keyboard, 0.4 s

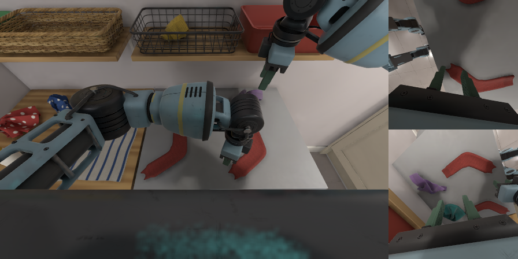R 211 279 389, 1 99 12, -29 12 -95, 44. L 115 459 223, 1 100 0, 42 0 91, 38. Base. Head 0 54. Camera 578, 0 81 59, 100 0 0

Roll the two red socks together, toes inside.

R> d25 f76 s8 k6 e6 L> d10 f5 z6
